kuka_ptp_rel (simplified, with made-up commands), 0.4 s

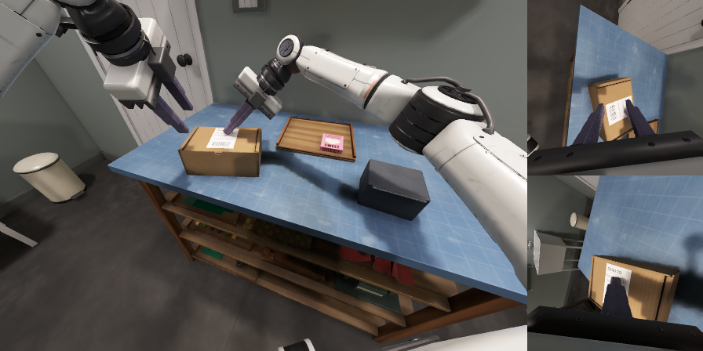R joints 97 19 -83 50 118 -69 45, 658 -21 105, 19 65 -74, -20 -71 -68, 0. L joints 93 22 -56 90 66 -102 133, 581 76 186, 53 -16 -83, 80 -23 56, 50. Torso joints 197. Base. Head -13 41. Camera 152 -18 353, 73 -16 -66, -22 -98 0

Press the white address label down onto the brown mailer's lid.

R: PTP_REL {A1 0.55, A2 1.31, A3 -0.44, A4 9.73, A5 -2.40, A6 3.65, A7 8.27}
R: GRIP(0.2)
